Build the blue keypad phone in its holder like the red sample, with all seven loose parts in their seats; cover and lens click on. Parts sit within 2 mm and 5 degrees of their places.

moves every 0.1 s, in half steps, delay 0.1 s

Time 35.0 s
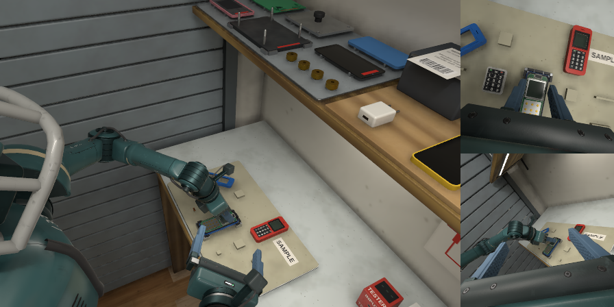C541 R502640345510519598590540483110e478688246 L501697406540590519545499411041e412652430

L482494535500500503500
L471498556
L466504567498500504500
L468510563
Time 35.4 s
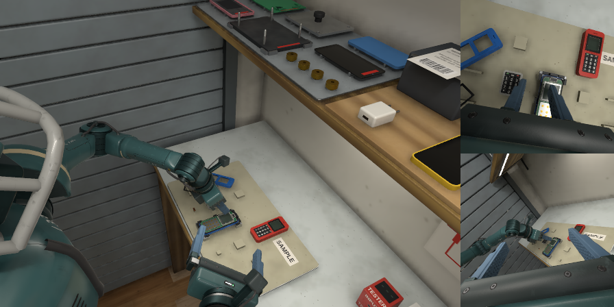C541 R502640345510519598590540483110e478688246 L496697417538591519545500411041e404648433

L476512550500500503500
L485514530
L494514515
L497510505
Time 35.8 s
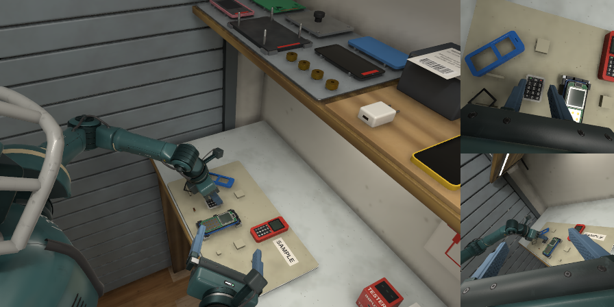C541 R502640345510519598590540483110e478688246 L492700425537591518545500410041e399645434

hold
hold
hold
L501508502
L501516502
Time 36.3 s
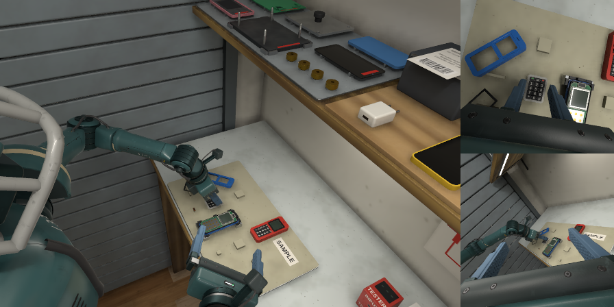C541 R502640345510519598590540483110e478688246 L492701425537591519545500411041e399646434

L500516500
L500510500
L500506500
hold
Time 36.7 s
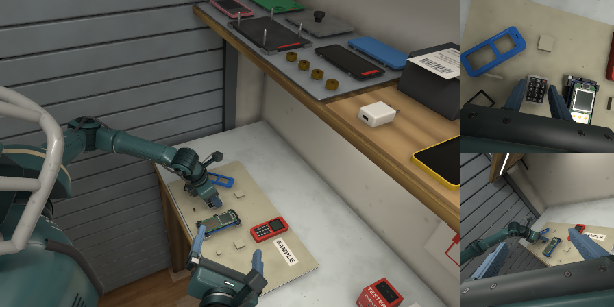C541 R502640345510519598590540483110e478688246 L492703425537591519545500411041e399647434

hold
hold
L500500500500500500489
hold
hold
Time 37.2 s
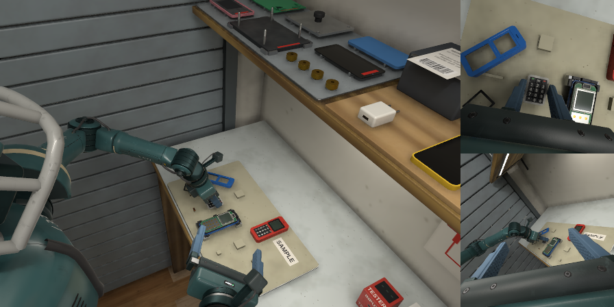C541 R502640345510519598590540483110e478688246 L492703425537591519545500411032e399647434

hold
L500494500
L500486500500500500497
L500482497
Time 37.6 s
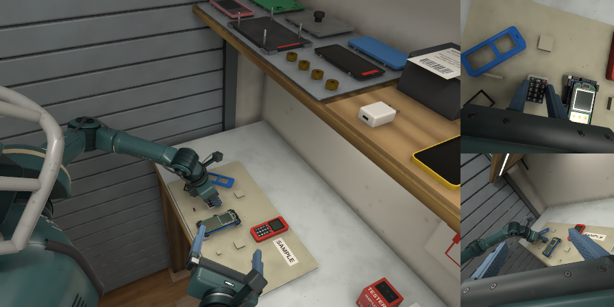C541 R502640345510519598590540483110e478688246 L492702425537591519545500410032e399646434

L501482492
L500486490
hold
L500498500
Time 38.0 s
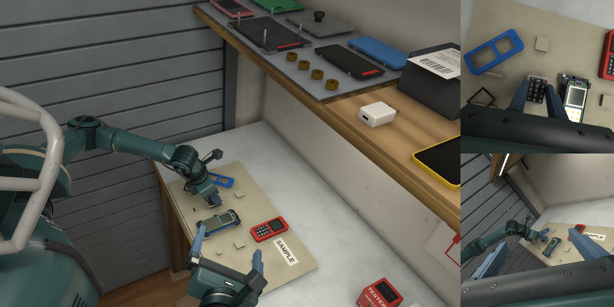C541 R502640345510519598590540483110e478688246 L492699423537591519545500410032e399646434

hold
hold
hold
L499490483
L499480463
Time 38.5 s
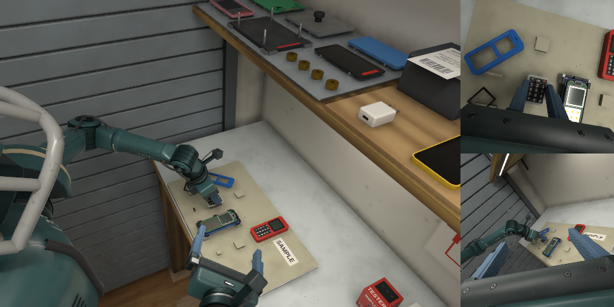C541 R502640345510519598590540483110e478688246 L492698422537591518545500411032e400646434

L497482438
L497490418
L498500423
L497508438
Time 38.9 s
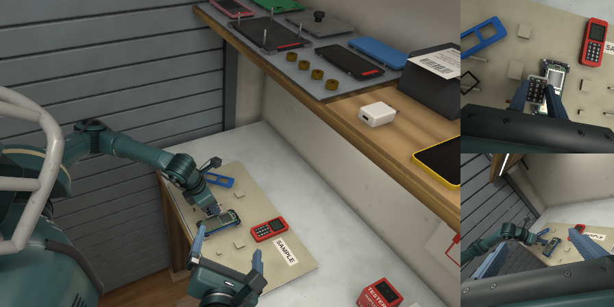C541 R502640345510519598590540483110e478688246 L491696407537591519545500411032e405649433

L497512461498502501500e518510494
L498512478
L501508492
hold
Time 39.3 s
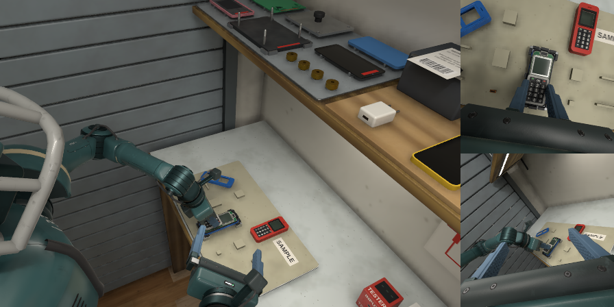C541 R502640345510519598590540483110e478688246 L491698401537591518544500410032e407651432

hold
hold
L500502500500500503500
hold
L500504500
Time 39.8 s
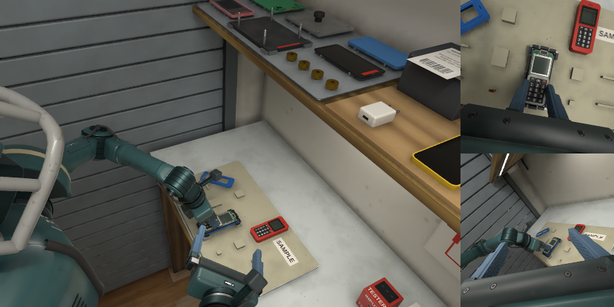C541 R502640345510519598590540483110e478688246 L491698401536592518544500410032e408652431

hold
hold
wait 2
L500500500502500499500
L499500498502500496500
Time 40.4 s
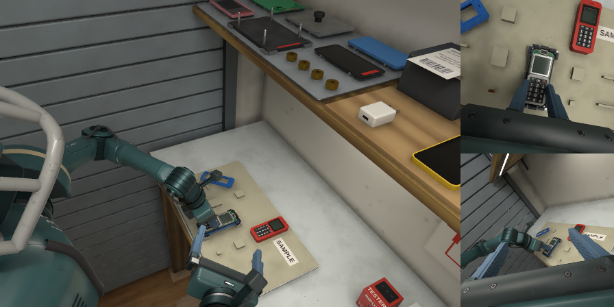C541 R502640345510519598590540483110e478688246 L491699401536592518544500410032e408652431

hold
L500500500
hold
hold
hold
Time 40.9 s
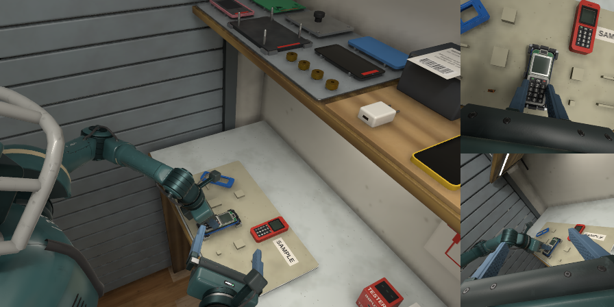C541 R502640345510519598590540483110e478688246 L491699401537591518544500410032e407652431

L500502500
L500504500
hold
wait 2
L500500500500500500506
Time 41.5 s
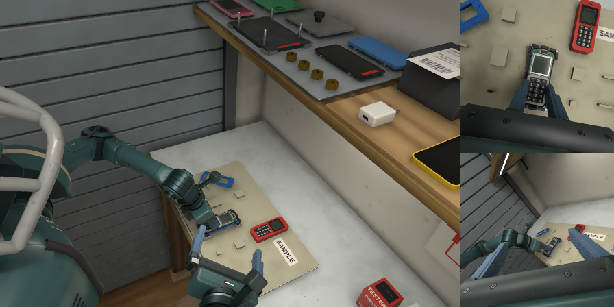C541 R502640345510519598590540483110e478688246 L491699401537591518544500410032e407652431

hold
hold
hold
L500496500
L500486500
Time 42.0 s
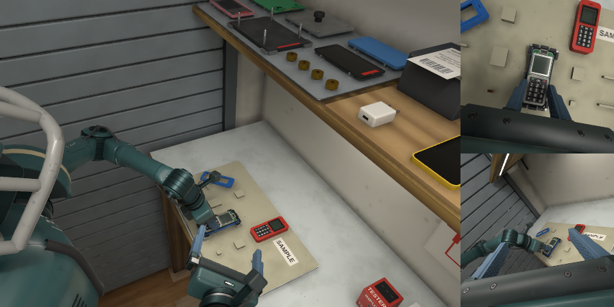C541 R502640345510519598590540483110e478688246 L491699401537591518544500410038e407652431

L500484500
hold
hold
hold
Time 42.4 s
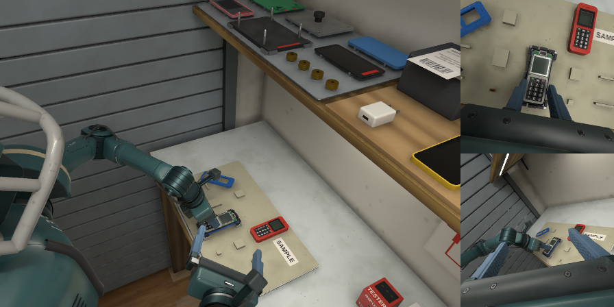C541 R502640345510519598590540483110e478688246 L491697401537591518544500410038e407651432

L488496514500500500483
L474492531
L457496549
L449504561
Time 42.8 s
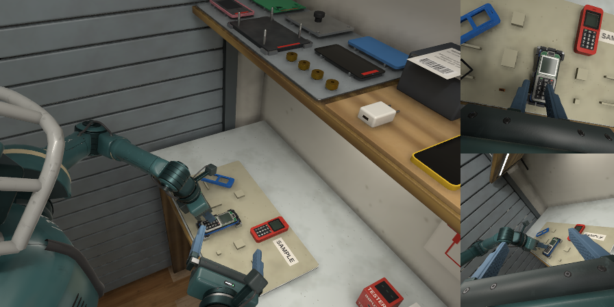C541 R502640345510519598590540483110e478688246 L485696407537591519544500410020e399646434

L452512556
L462516543
L478518527
L490516513
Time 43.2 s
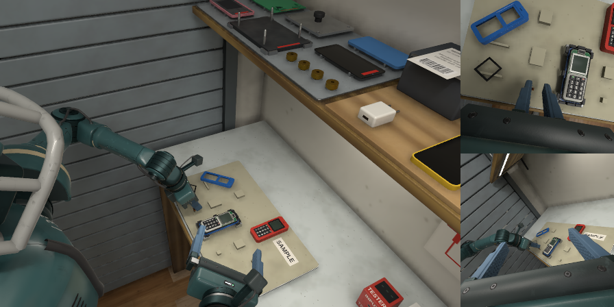C541 R502640345510519598590540483110e478688246 L477699417537591518544500410021e388639436

L495510504
hold
hold
L500508500
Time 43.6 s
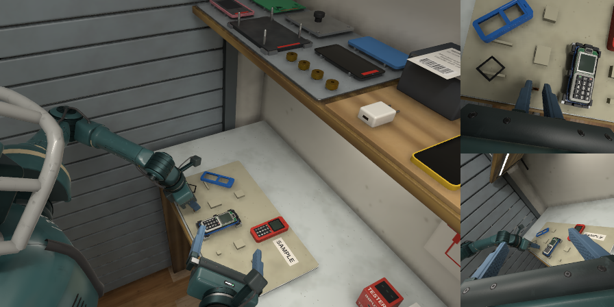C541 R502640345510519598590540483110e478688246 L477701418537591518544500410021e387639436

L500516500
L500516500
L500512500
hold
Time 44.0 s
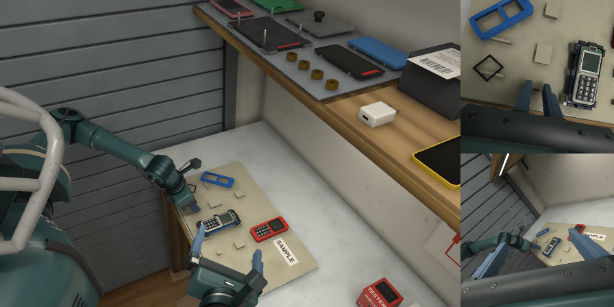C541 R502640345510519598590540483110e478688246 L477704418537591518544500410021e387640435

hold
hold
L500500500500500500489
hold
hold
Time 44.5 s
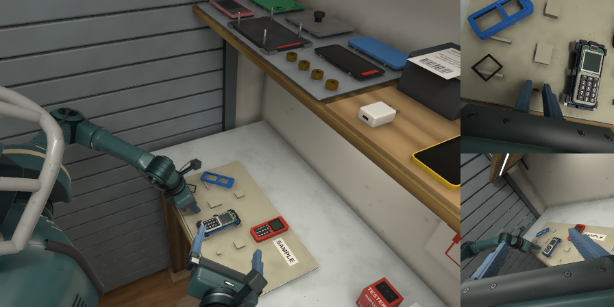C541 R502640345510519598590540483110e478688246 L477704418537591518544500410014e387640435

hold
L500496500
L500486500
L503480500
